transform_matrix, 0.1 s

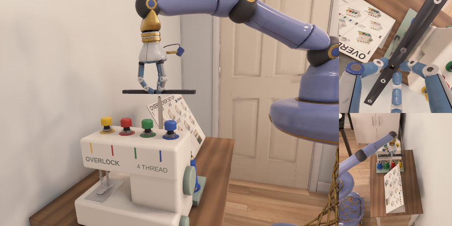R 600 268 334, -1 -8 -100, 2 100 -8, 19, tips 0 -23 147, 11 10 144, -11 10 144. Base. Camera 326 901 414, 33 -91 -23, -94 -33 -4
matrix: -1.000 0.018 -0.015 0.600 0.019 0.997 -0.079 0.268 0.013 -0.080 -0.997 0.334; gripper: 0.019; thumb: 0.000 -0.023 0.147; index: 0.011 0.010 0.144; middle: -0.011 0.010 0.144
base: 0.000 0.000 0.000

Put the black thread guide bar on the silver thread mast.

matrix: -1.000 0.018 -0.015 0.597 0.019 0.996 -0.088 0.265 0.013 -0.089 -0.996 0.334; gripper: 0.005; thumb: 0.000 -0.011 0.142; index: 0.007 0.004 0.141; middle: -0.006 0.004 0.141
